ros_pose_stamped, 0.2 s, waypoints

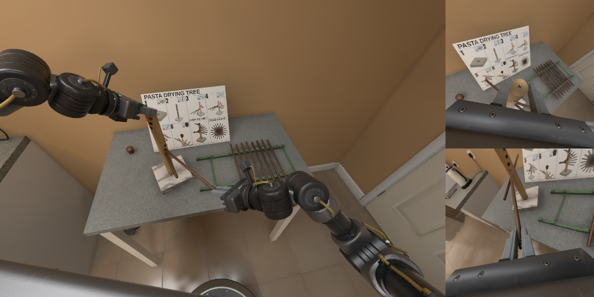R 415 68 211, 32 75 -58, 81 -54 -25, 9. L 577 318 392, 70 -31 -64, -41 -91 0, 35. Base. Head 8 48. Camera 128 11 746, 66 9 -74, 14 -99 0
right_pose: {position: {x: 0.4147, y: 0.0678, z: 0.2109}, orientation: {x: -0.808, y: -0.370, z: -0.339, w: 0.309}}
right_gripper: {position: 0.0086}
left_pose: {position: {x: 0.5769, y: 0.3180, z: 0.3925}, orientation: {x: 0.887, y: -0.189, z: 0.412, w: 0.088}}
left_gripper: {position: 0.0348}
base: {forward: 0.0000, left: 0.0000, turn_left: 0.000}
head: {pan: 0.138, tilt: 0.840}

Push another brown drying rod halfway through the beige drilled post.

right_pose: {position: {x: 0.4201, y: 0.0747, z: 0.2118}, orientation: {x: -0.811, y: -0.367, z: -0.340, w: 0.304}}
right_gripper: {position: 0.0000}
left_pose: {position: {x: 0.5767, y: 0.3180, z: 0.3935}, orientation: {x: 0.889, y: -0.182, z: 0.410, w: 0.092}}
left_gripper: {position: 0.0002}
base: {forward: -0.0002, left: 0.0000, turn_left: 0.000}
head: {pan: 0.126, tilt: 0.842}
